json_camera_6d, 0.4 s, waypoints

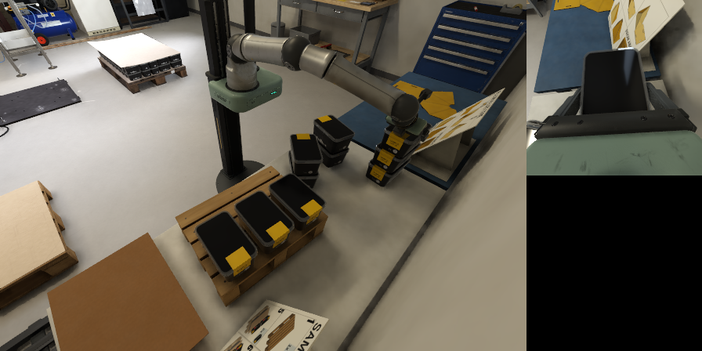R 528 -164 860, 56 13 82, 64 55 -53, 110. Base. Camera 1484, 0 -69 -73
{"arm": {"position": [0.528, -0.164, 0.860], "rotation": [0.526, -0.821, -0.222, 0.644, 0.555, -0.526], "gripper": 0.110}, "base": [0.000, 0.000, 0.000]}

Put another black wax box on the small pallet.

{"arm": {"position": [0.528, -0.167, 0.858], "rotation": [0.524, -0.822, -0.222, 0.644, 0.553, -0.529], "gripper": 0.090}, "base": [0.000, 0.000, 0.000]}
